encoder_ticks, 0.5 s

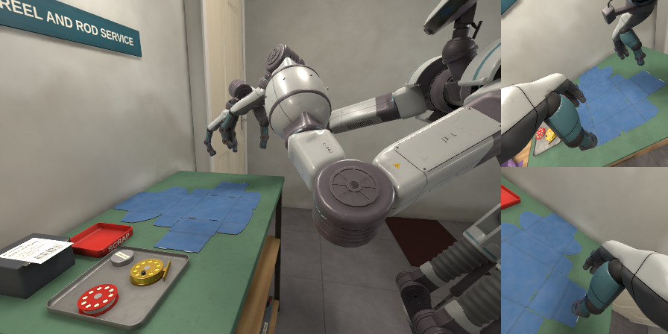R joints 94 29 -50 85 46 -93 38, 878 -145 997, -17 -1 -99, 99 1 -17, 81, tips 22 7 153, 30 109 155, 6 108 154. L joints 89 32 -44 118 41 -109 54, 713 91 1074, 0 0 -100, -100 0 0, 80, tips 22 -8 153, 30 -109 155, 6 -109 154. Torso joints 424. Base. Camera 518 856 1211, 23 -94 -27, -97 -23 -1
3121,2378,1483,3012,2573,989,2478,81,22,7,153,30,109,155,6,108,154,3056,2411,1551,3390,2518,809,2662,80,22,-8,153,30,-109,155,6,-109,154,424,0,0,2048

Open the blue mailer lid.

3110,2375,1479,3002,2565,1007,2475,81,21,7,153,30,109,155,6,109,154,3062,2454,1517,3323,2546,894,2633,81,22,-7,153,30,-109,155,6,-109,154,424,0,0,2048
